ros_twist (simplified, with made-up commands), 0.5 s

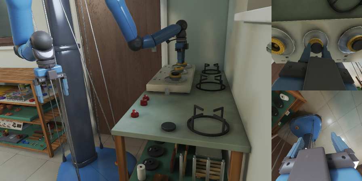R 215 -220 129, 0 0 -100, 0 -100 0, 94. L 268 615 135, 0 0 -100, 27 -96 0, 39. Base. Camera 1010 -464 384, -71 63 -32, 68 73 -7

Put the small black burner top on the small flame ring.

right_twist: {linear: {x: 0.000, y: 0.000, z: 0.000}, angular: {x: 0.00, y: 0.00, z: 0.00}}
right_gripper: {position: 0.094}
left_twist: {linear: {x: -0.004, y: 0.005, z: -0.009}, angular: {x: 0.00, y: 0.00, z: 0.00}}
left_gripper: {position: 0.000}
cmd_vel: {linear: {x: 0.000, y: 0.000}, angular: {z: 0.000}}
